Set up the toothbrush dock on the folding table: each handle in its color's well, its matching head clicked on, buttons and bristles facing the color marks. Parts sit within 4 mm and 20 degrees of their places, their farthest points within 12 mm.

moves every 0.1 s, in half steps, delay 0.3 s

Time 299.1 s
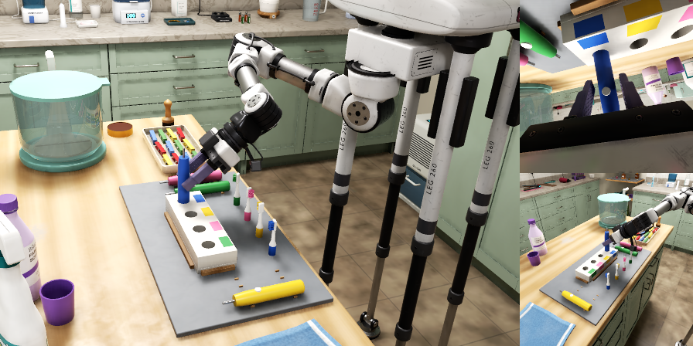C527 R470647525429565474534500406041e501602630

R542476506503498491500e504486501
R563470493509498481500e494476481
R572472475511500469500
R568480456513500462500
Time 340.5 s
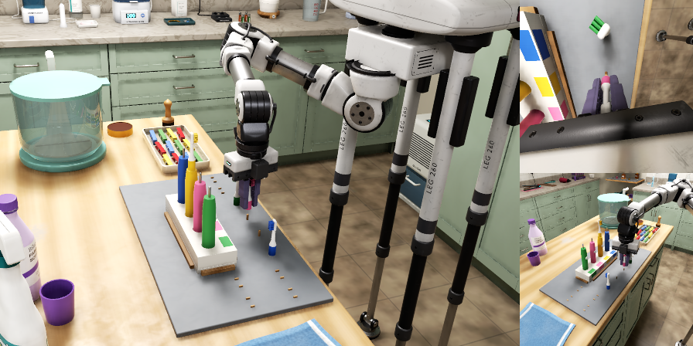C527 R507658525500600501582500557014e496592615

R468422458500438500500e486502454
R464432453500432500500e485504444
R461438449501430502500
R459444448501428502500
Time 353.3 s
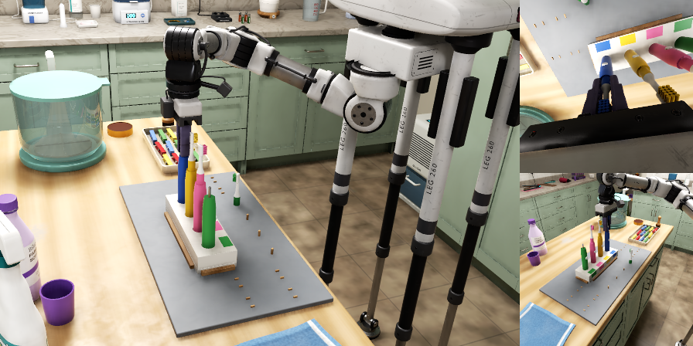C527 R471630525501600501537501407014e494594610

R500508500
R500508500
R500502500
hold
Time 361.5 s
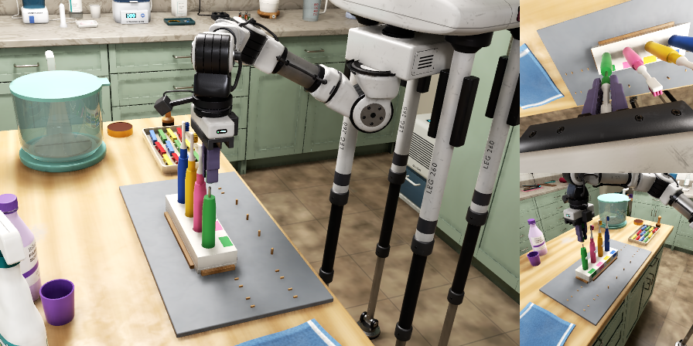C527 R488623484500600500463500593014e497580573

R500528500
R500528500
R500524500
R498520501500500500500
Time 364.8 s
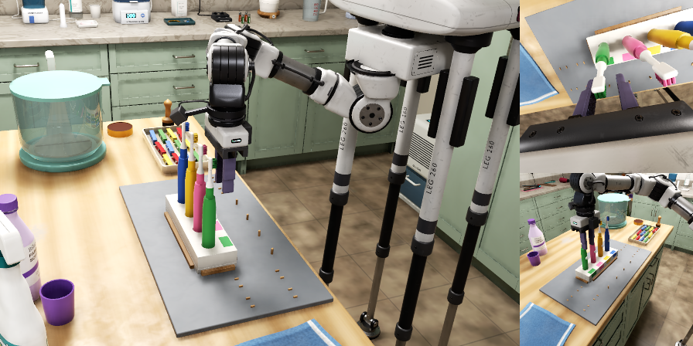C527 R496627488501600500463500593032e495584577

R551464522e501500502
R529480512
hold
hold
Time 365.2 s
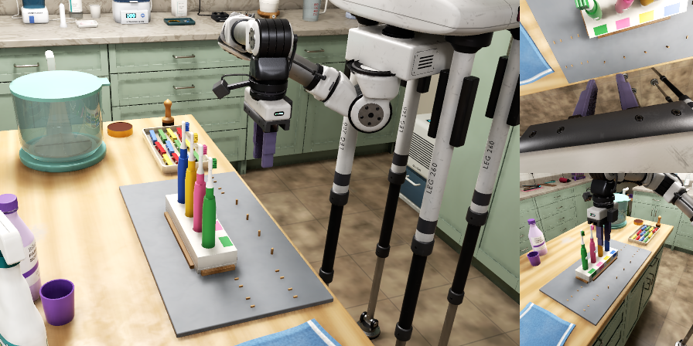C527 R513616495500600500463500593032e497580582

hold
hold
R500498500
hold
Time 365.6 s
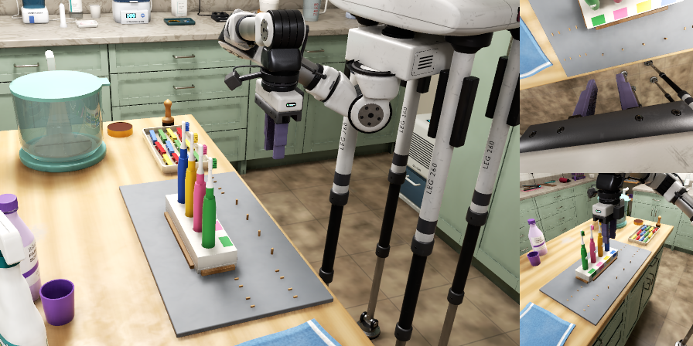C527 R517613496500600500463500593032e497579582

hold
hold
hold
hold
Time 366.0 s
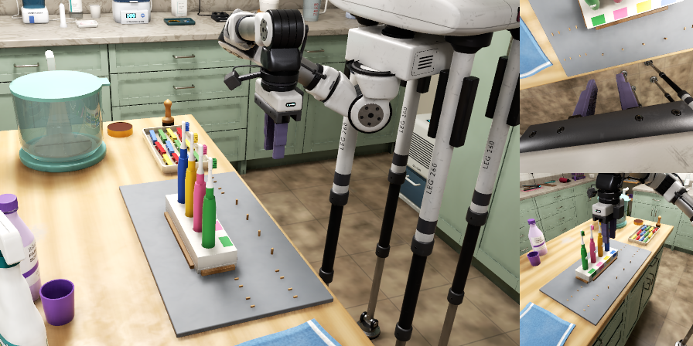C527 R517613496501600500463500593032e497579582

hold
hold
hold
hold
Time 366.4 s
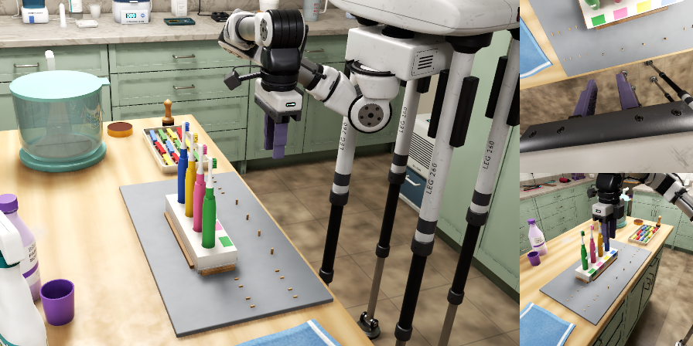C527 R517613496501600500463500593032e497579582

hold
hold
hold
hold
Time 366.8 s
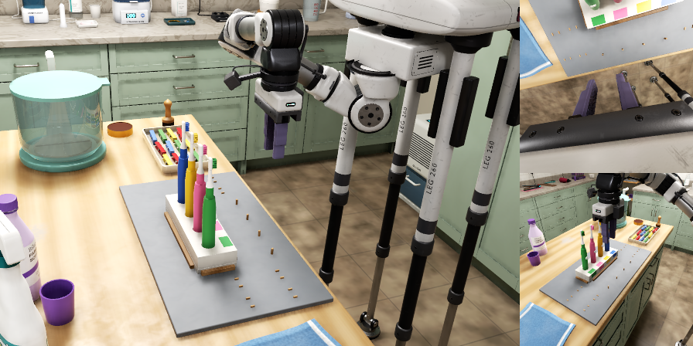C527 R517613496501600500463500593032e497579582

done
